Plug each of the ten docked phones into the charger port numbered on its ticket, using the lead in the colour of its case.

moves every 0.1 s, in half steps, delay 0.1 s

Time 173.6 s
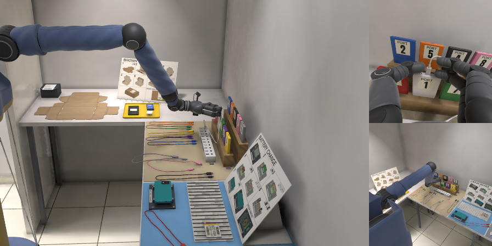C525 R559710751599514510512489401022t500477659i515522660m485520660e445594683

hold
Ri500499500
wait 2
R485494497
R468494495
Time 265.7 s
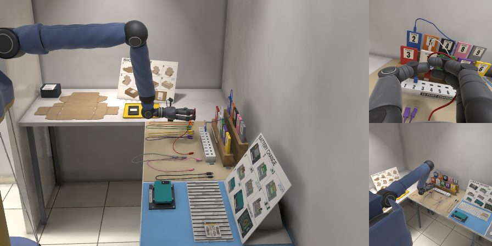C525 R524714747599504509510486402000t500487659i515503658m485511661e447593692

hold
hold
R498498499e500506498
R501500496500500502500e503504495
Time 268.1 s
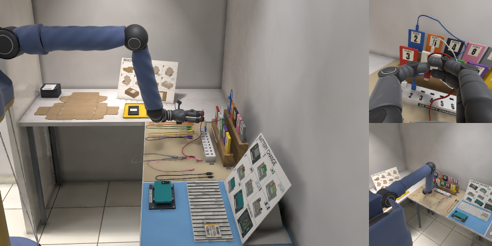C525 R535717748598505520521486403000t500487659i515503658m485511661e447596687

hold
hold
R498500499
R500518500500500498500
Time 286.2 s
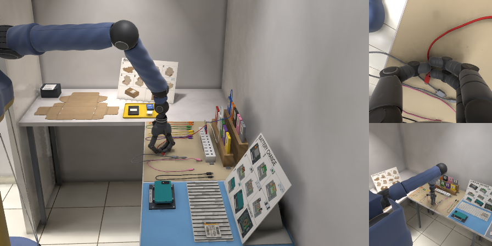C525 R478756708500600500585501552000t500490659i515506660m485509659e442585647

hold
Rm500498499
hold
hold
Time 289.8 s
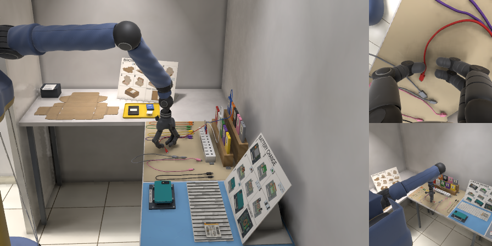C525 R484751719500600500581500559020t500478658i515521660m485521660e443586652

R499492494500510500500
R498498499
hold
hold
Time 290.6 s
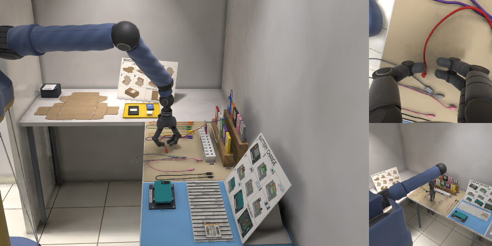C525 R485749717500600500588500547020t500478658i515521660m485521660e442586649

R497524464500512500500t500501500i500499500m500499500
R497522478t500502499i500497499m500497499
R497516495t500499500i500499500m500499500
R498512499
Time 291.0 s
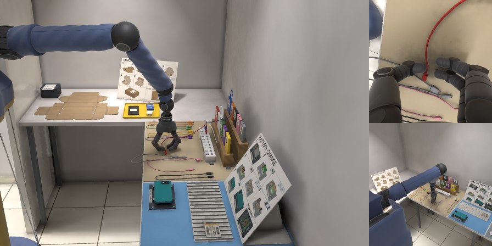C525 R485754712500600500591500542017t500480658i515519660m485519660e442587649

R500508498t500499501m500501501
R498504499i500501501
hold
hold
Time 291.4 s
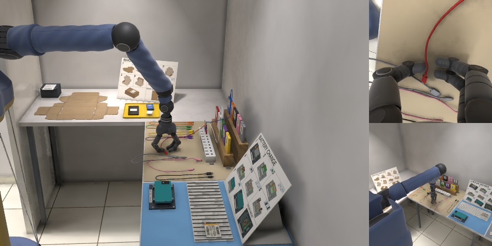C525 R485756711500600500591500542016t500480658i515518659m485518659e443587650

R488500495i500501502
R482498492m500502502
R484498494t500499502i500501502
R490498494
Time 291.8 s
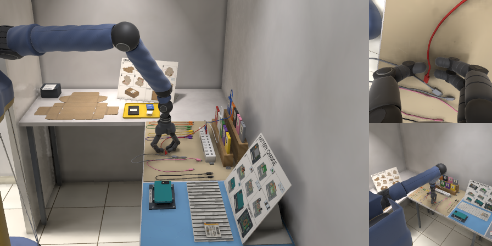C525 R483756711500600500591500542017t500480658i515519660m485519660e442587648

R496498484
R502500475
R501500479
R500500490i500501500
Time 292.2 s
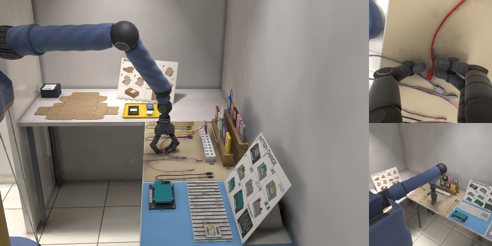C525 R483755708500600500591500542017t500480659i515519661m485520661e442586647

hold
Rt500499500m500499500
R498500499501502498500
R499496496510506489500
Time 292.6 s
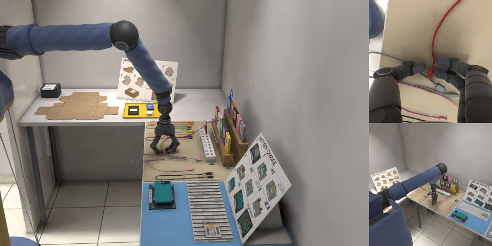C525 R483756707500600500591500542018t500479659i515519660m485519660e442585647

R501492496519508483500
R499492496521510478500i500499500
R500492498523512478500t500501500
R500494500523512478500
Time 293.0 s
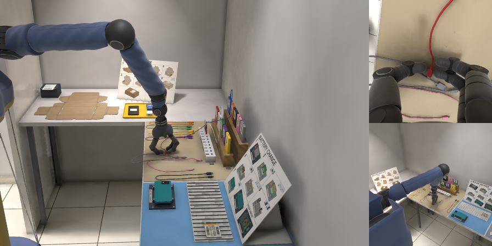C525 R484755707513598512592484534018t500479659i515519660m485519660e439583638

R502496500521510478500
R500500502515506486500
R500506502
R501506504
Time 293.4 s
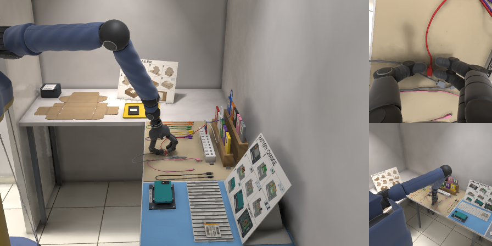C525 R484754706524595522592471526016t500480658i515519660m485519660e435582630

R501502504t500499501
hold
hold
hold
R499502502t500505501i500495500m500494500
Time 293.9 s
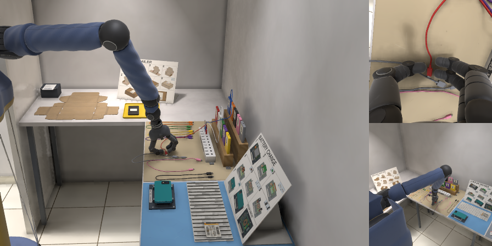C525 R484754706523595523592471526017t500480658i515519660m485519660e435582629

R499500502
Rt500505500i500495499m500494499
R500500500t500504500i500495500m500494500
R498498500t500504500i500495500m500495500
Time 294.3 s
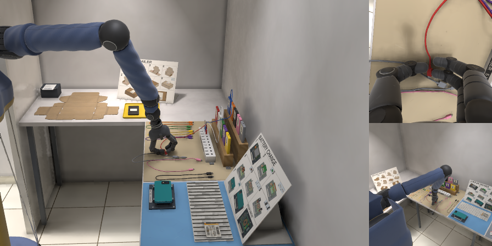C525 R484754707524594523592471526007t500484659i515514660m485513660e435582629

Rt500499500i500495500m500500499
Ri500495500m500501499
Ri500495500
Ri500495500
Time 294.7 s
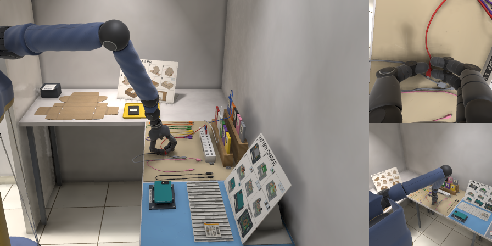C525 R484753707524594523592470526003t500484659i515508660m485512660e435582629

Rt500502500i500499499m500499500
Rt500504498i500499498m500497498
Rt500507497i500497497m500495498
Rm500494498
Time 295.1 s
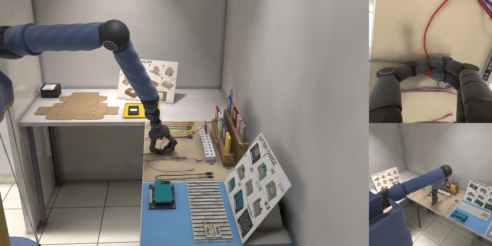C525 R484753706524594523592470526001t500485658i515506659m485512659e435582629

hold
Rt500507496
Ri500497499
hold
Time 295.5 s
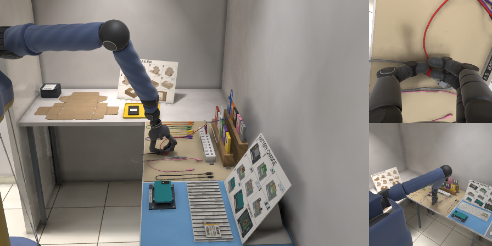C525 R484753706524594523592470526000t500485659i515505659m485511659e435582629

R501498504495500505500t500506497m500496499
R503498512485498516500t500505497i500498499m500497499
R502498518479498524500i500499500m500497500
R501498520478498528500t500504498
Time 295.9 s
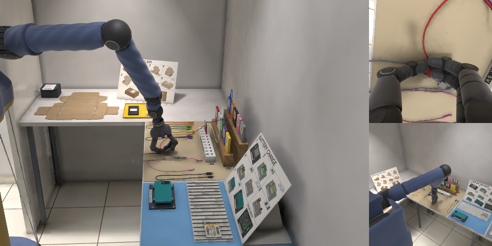C525 R484753708517597517593479529000t500485659i515504659m485511659e436582632

R500500518476498528500m500498500
R500504516476498528500
R499508515481498523500
R498508507
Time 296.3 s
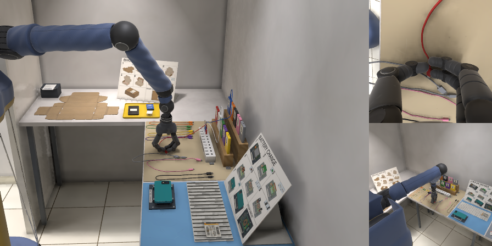C525 R485754710499600502595500531000t500485660i515505660m485510660e442586647

hold
R496500501
hold
hold
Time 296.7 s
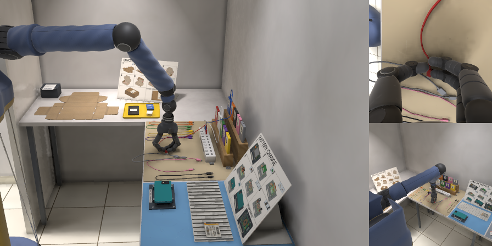C525 R485755711494600498595506532000t500485660i515505660m485511659e443588651

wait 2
R498498500t500503498i500501500m500499500
Rt500500498i500506500m500502500
R496498501t500496499i500511500m500506500
Rt500495500i500512501m500507501
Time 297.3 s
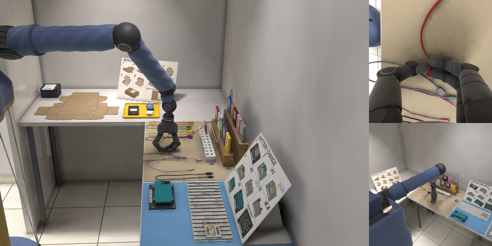C525 R485755711494600498595506532001t500485659i515506660m485511659e443588652

Rt500496500
hold
R496490499502500493500m500501500
R493482496503500489500
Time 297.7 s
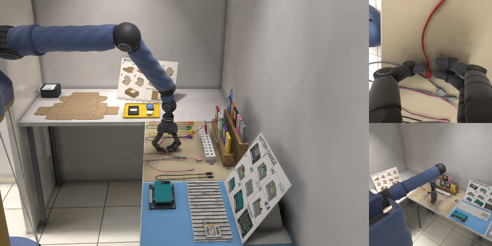C525 R484755711494600498595506532015t500481658i515518660m485518660e443588652

R495478489502500491500
R499482486
R500488490
hold
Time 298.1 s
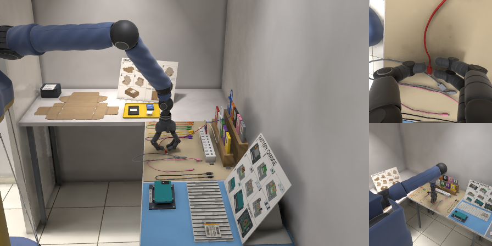C525 R484752710500600500595500532015t500480658i515518661m485518660e441584647

hold
hold
hold
hold
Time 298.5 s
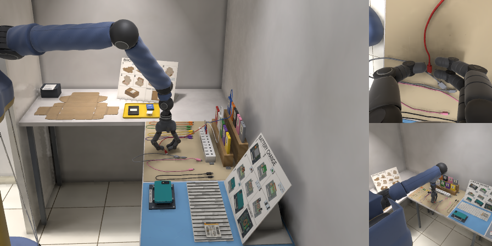C525 R484751709500600500595500532015t500480658i515518661m485518660e441584646

hold
hold
hold
hold
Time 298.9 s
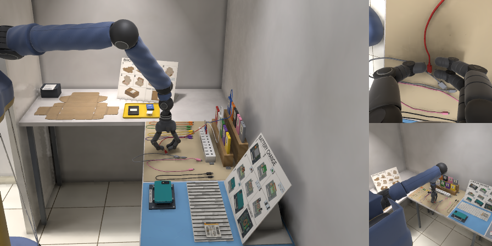C525 R484751709500600500595500532015t500480658i515518661m485518660e441584646

hold
hold
Ri500499499
R492498502502494500500t500502499i500498499m500498499
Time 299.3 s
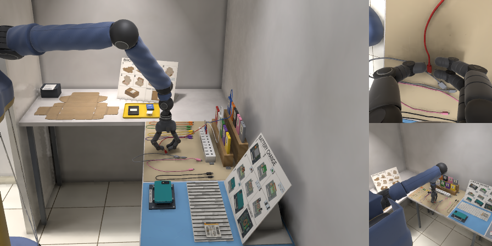C525 R484751709500600499595500532015t500480658i515518661m485518660e441584646

R484498504502488500500t500502500i500499500m500498500
R486498501502490500500t500502499i500498499m500498499
R492500500t500504499i500497499m500497499
R496506499t500500501i500500501m500500501
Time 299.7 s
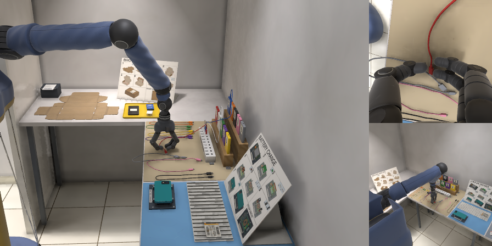C525 R482752710500600501593500537012t500482658i515517660m485516660e441583646

R498510500i500501501m500501501
R498510500
R498510499
R498508499
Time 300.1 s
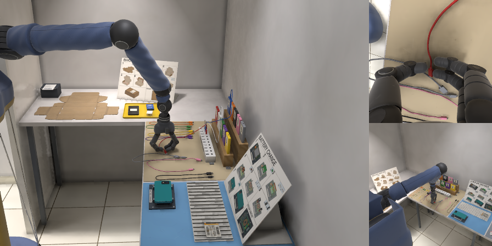C525 R482754710500600501593500538011t500483659i515516660m485516660e442584647

R498506499
R498504499
R498506499
R498504500
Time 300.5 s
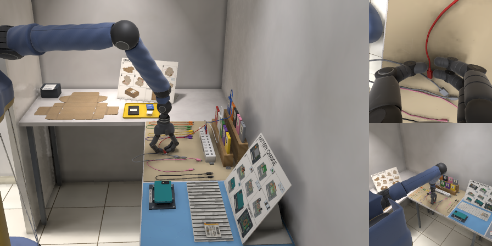C525 R482756710500600501593500538012t500482658i515516660m485517660e442585648

R500500500
hold
hold
R498500499
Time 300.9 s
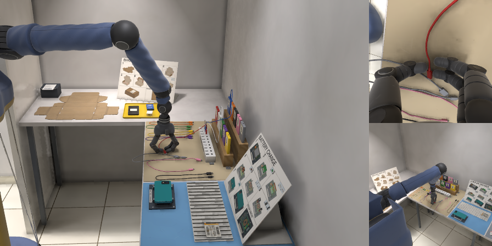C525 R482756710500600501593500538011t500482658i515516660m485516660e442585648

hold
Rt500499501
Rm500501501
hold
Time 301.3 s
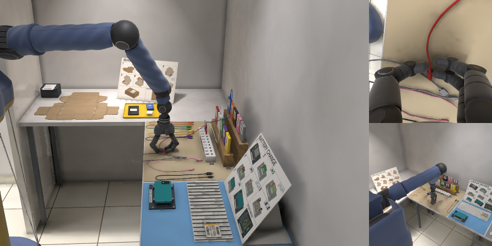C525 R482756710500600501593500538011t500482658i515516660m485516660e442585648

hold
hold
hold
hold
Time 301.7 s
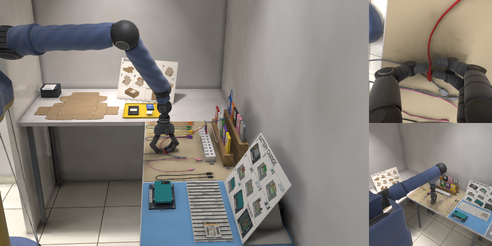C525 R482756710500600501593500538011t500482658i515516660m485516660e442585648

Ri500501501m500501502
R499496496
R501496494
R501500494
R499502496i500500499
hold
